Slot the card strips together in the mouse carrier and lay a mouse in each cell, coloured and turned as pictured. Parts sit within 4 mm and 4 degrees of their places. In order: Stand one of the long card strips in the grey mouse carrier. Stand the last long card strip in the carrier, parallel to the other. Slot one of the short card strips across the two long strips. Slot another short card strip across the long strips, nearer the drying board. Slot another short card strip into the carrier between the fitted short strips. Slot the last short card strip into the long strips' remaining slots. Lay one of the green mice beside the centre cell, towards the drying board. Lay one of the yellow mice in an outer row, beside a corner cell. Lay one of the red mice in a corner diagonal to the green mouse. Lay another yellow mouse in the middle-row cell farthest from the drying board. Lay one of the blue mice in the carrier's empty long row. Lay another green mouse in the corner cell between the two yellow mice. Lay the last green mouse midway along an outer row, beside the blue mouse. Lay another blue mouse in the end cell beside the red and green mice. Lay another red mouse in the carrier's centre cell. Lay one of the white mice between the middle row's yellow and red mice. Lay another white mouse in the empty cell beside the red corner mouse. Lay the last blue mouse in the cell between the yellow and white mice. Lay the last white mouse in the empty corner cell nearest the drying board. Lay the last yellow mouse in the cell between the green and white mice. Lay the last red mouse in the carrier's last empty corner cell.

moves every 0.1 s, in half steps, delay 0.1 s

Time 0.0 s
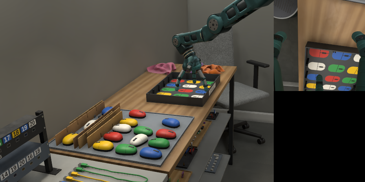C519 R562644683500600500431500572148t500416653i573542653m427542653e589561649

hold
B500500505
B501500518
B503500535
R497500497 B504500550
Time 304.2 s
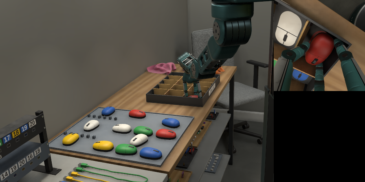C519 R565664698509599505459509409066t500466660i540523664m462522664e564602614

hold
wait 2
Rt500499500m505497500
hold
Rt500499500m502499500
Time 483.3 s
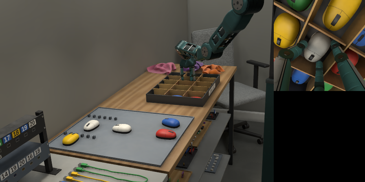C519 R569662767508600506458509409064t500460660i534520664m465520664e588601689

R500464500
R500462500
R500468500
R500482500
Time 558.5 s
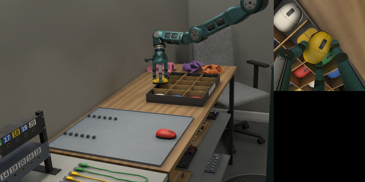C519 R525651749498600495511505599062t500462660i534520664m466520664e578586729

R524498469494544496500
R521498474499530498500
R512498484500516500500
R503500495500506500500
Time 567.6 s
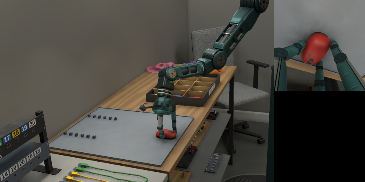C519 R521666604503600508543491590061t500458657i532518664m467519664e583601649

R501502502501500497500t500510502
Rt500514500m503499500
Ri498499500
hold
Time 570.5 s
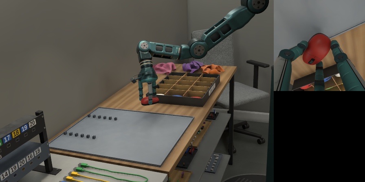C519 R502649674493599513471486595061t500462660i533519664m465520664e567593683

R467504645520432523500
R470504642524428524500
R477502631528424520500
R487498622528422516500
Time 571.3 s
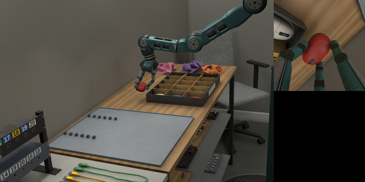C519 R497649727458590514411456515061t500462660i533519664m465520664e569592701

R558494595521424468500
R568494594517428463500
R580496598514430458500
R591498605511432456500
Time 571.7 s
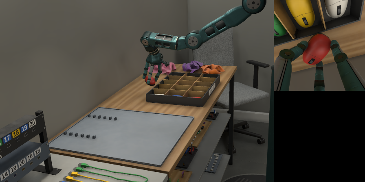C519 R514648751480598506413485453061t500462660i533519664m465520664e571589712

R596500610506436460500
R600504613502440466500
R599506617500446473500
R594508615498454480500
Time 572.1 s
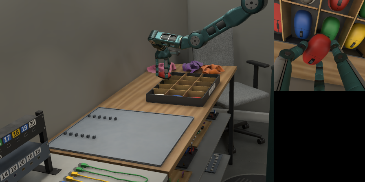C519 R534648772501600504437504422061t500462660i533519664m465520664e576591719

R581508602496466489500
R568506585498474494500
R550506564499482498500
R533504544500490500500
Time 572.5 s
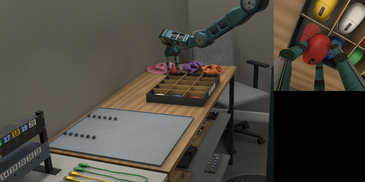C519 R551650793509600502458506409061t500462660i533519664m465520664e585593729

R516502522502496499500
hold
hold
hold
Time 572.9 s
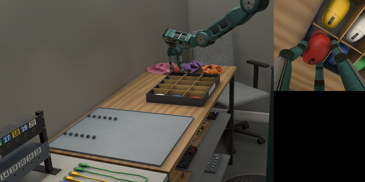C519 R554651797509600503461506408061t500462660i533519664m465520664e588593732

hold
hold
R500504500499498503500t500505499m505497500
R500512500
R500526500
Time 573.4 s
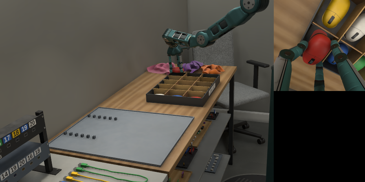C519 R554651797508600503461506408061t500462660i533519664m465520664e588593732

R499538498
R500542500
R500540500t500504500
R500532500
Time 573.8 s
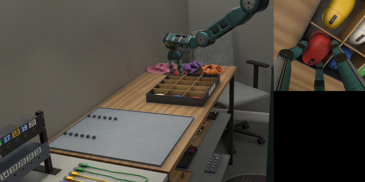C519 R554658797508600502461505408062t500461660i533519664m465520664e588593732

R500524500
R500516500
R500510500
hold
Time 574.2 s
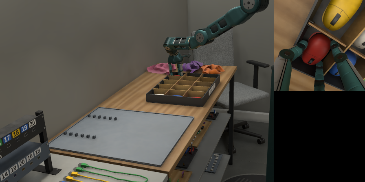C519 R554664797508600502461505408061t500461661i532519664m466520664e587591734

hold
R500500500
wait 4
Rt500498500
hold
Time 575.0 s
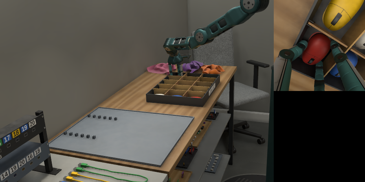C519 R554665797508600503461505408061t500460661i532519664m466520664e587590734

hold
Rt500498500m502498500
hold
Ri498498500m501498500
Ri499498500m501498500
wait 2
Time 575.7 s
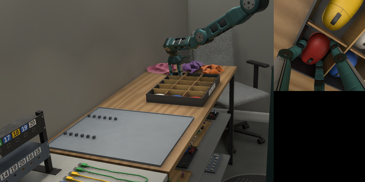C519 R554665797508600503461505408061t500458661i531518664m467519664e587590734

hold
R500498500
R500496500
R500494500
R500492500
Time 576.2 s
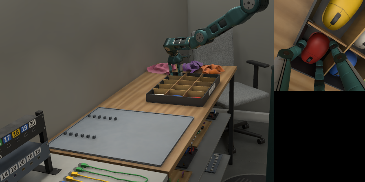C519 R554664797508600503461506408060t500458661i530518664m468518664e587591733

R500490500
R500484500t500499500
R499478498
R499470498
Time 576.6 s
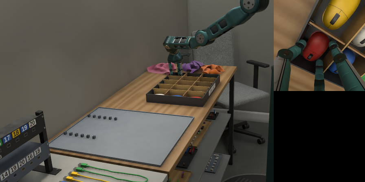C519 R554661797508600503461505408060t500457661i530517664m469518664e587592733

R500464500
R502464499
R502468499t500499500
R500482500
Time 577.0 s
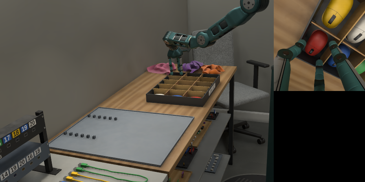C519 R554654797508600503462506408060t500456661i530517664m469518664e588594732

hold
R500500500
hold
Rt500503500
hold
Rt500503500
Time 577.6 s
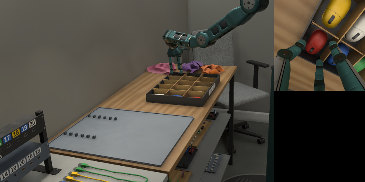C519 R554652797508600503461505408059t500457661i530517664m469518664e588594732

Rt500503500
Rt500503500
Rt500503500
Rt500503500
Rt500503500
Rt500503500
Rt500503500
Rt500503500
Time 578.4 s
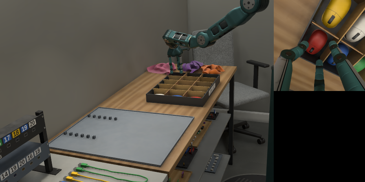C519 R554652797508600503461505408055t500464661i530517664m469518664e588594732

Rt500503500
Rt500503500
Rt500503499
R500496500t500503499
R500488500t500503499
R500466500t500503499
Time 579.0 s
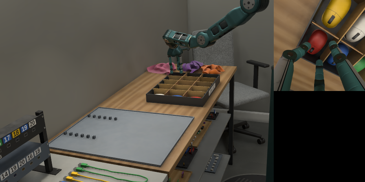C519 R554652797508600503461505408051t500469660i530517664m469518664e588594732

R500444500499500498500t500503499
R500428500t500503499
R500422500t500503499
R500426500t500503499
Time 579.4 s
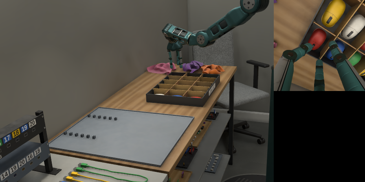C519 R554641797509600502462506408049t500473659i530517664m469518664e588593732

R500438500501500502500t500503499
R500464500t500503499
Rt500503499
Rt500503499
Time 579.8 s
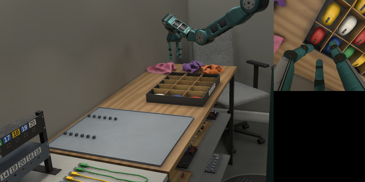C519 R554628797508600503462506408046t500477658i530517664m469518664e587590734

Rt500503499
Rt500503499
R499508498t500503499e500508500
R499522498t500503499e500522500
R500538500t500503499e500536500
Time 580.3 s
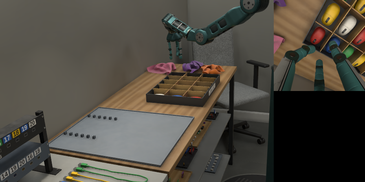C519 R554629797508600503462506408043t500481656i530517664m469518664e587591734

R500550500t500503499e500542500
R500550500t500503499e502542499
R500540500t500503499e500538500
R500536500t500503499e501536502
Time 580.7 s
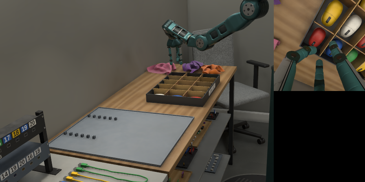C519 R554639797508600503461505408041t500485655i530517664m469518664e587599733

R500534500t500503499e499536503
R500536500t500503499e499538503
R500538500t500503499e500540500
R500538500t500503499e500538500
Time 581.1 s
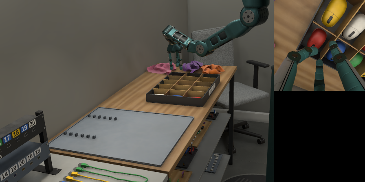C519 R554647797508600503462506408039t500488654i530517664m469518664e587608733

R500528500t500503499e499534503
R500512500t500503499e497522503
Rt500503499
Rt500503499
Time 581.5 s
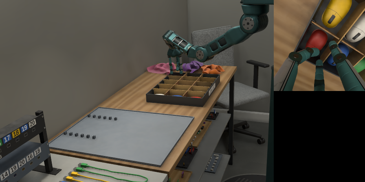C519 R554653797508600503462506408036t500492652i530517664m469518664e587615734

Rt500503499
R502502499t500503499
Rt500521486
Rt500521485
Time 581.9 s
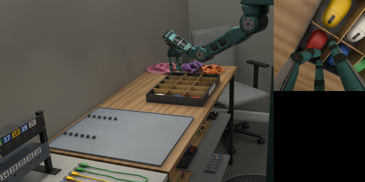C519 R554653797508600503462506408034t500495651i530517664m469518664e587615734

Rt500520484
Rt500515485
Rt500511486
hold
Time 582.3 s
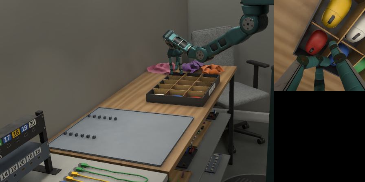C519 R554653797508600503462506408044t500520633i530517664m469518664e587615734

Rt500502496
Rt500501497
Rt500500497
R501500502t500500497
R506502517497502503500t500501497
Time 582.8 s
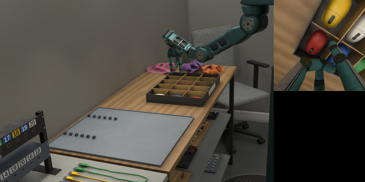C519 R554653797508600503462506408048t500527621i530517664m469518664e587615734

R512502536496502506500t500501496
R515502546494502508500t500501496
R515504548495502510500t500501496
R517504545495502510500t500501496
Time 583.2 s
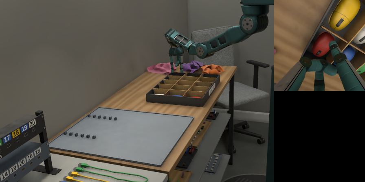C519 R556653804503600499460500408049t500528617i530517664m469518664e588611738

R516502543494502508500t500501496
R509504529497502505500t500501496
R501510510t500501495
R500520500t500501495
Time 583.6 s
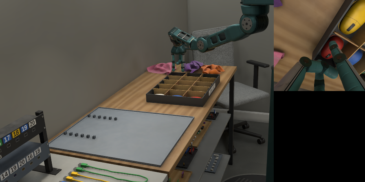C519 R559655812498600496459495409050t500529612i530517664m469518664e591604745

R499526498500500500500t500500496
R500532500
R501532502
R500528500
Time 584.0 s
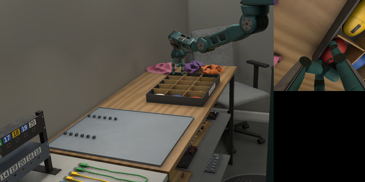C519 R559660812498600496459495409050t500529607i530517664m469518664e591604745

R500522500
R500514500
R500508500
R499504498500496500500
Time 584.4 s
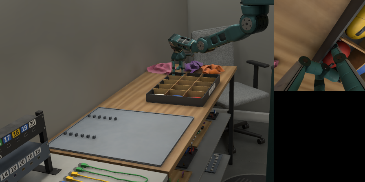C519 R559665812498600496459495409050t500529607i530517664m469518664e591604745

R497502499500492500500
R497500499500490500500
R497498499500492500500
R497500499500492500500
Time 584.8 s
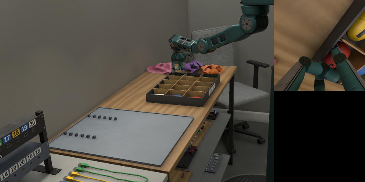C519 R558665811499600496464495407050t500529607i530517664m469518664e592606744

R497500499500492500500
R499500498500494500500
R500500500500494500500
R500500500
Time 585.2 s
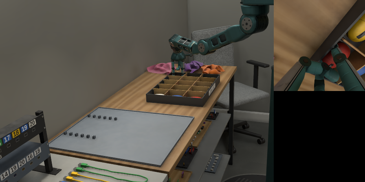C519 R558665811499600496469496405050t500529607i530517664m469518664e592607744

hold
R503500501500506500500
R503500501500512500500
R503494501500510500500
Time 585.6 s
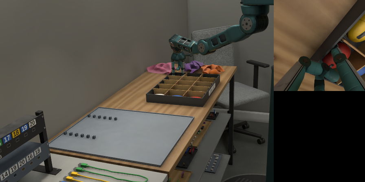C519 R558665811499600496467496406050t500529607i530517664m469518664e592607744

R500486500
R500474500
R500464500
R500458500
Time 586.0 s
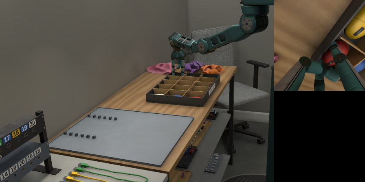C519 R558660811499600496464496407050t500529607i530517664m469518664e591606744

R499458496
R493472473503502495500
R485490448507502489500
R478502433508504487500
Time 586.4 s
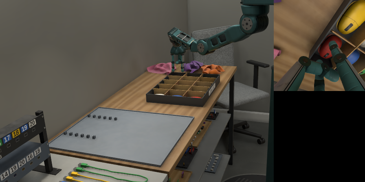C519 R557654808501600498463498407050t500529607i530517664m469518664e591607743

R478502433508504487500
R488500456
hold
hold
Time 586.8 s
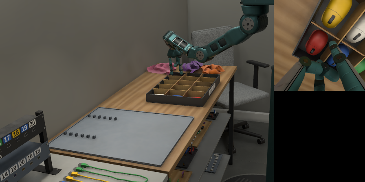C519 R554654797508600503462505408050t500529607i530517664m469518664e587615734

hold
R498482501
R499460498
R507438496
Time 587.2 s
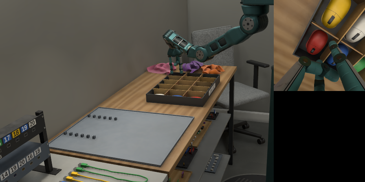C519 R554651797508600502462505408050t500529607i530517664m469518664e587614734

R517426493
R526424489
R531432486
R533448485
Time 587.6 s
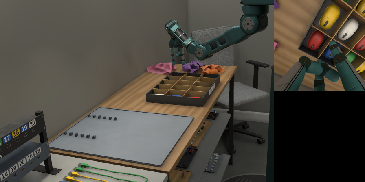C519 R559634794508600502462505408050t500529607i530517664m469518664e586612736

R529462486
R518482492
hold
R500500500
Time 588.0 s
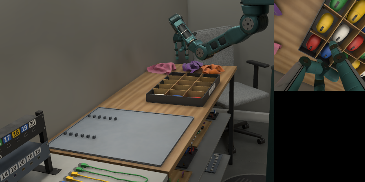C519 R563629793508600502462505408050t500529607i530517664m469518664e587612736

hold
hold
hold
Rt500497506i502501500m498501500
Rt500479530i513508499m487507499
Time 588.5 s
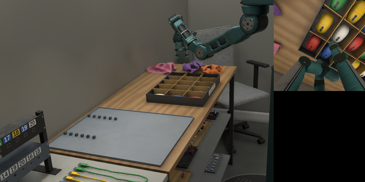C519 R563629793508600502462505408050t500529608i530517664m469518664e587612736

Rt500440549i528516496m472516496
Rt500409541i536521491m467519492
Rt500416518i537522488m466519489
Rt500447500i523513490m477513490
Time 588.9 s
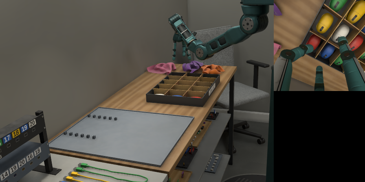C519 R563629793508600502462505408113t500444659i560535659m440534659e587612736

Rt500471494i513507493
hold
hold
Rt500497499
